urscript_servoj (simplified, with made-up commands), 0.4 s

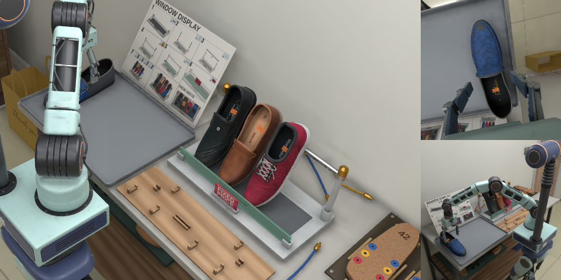R joints -49 51 4 67 -4 62 50, 427 487 95, 1 0 -100, -6 100 0, 101. Torso joints 431. Base. Camera -500 -941 1380, 55 48 -68, 72 -69 10
servoj([-0.8519, 0.8978, 0.0688, 1.1615, -0.0668, 1.0819, 0.8653])
rq_move(69)
set_torso([0.431])
set_base([0.000, 0.000, 0.0000])

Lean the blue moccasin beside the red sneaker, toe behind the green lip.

servoj([-0.8526, 0.9471, 0.0654, 1.1856, -0.0689, 1.0065, 0.8673])
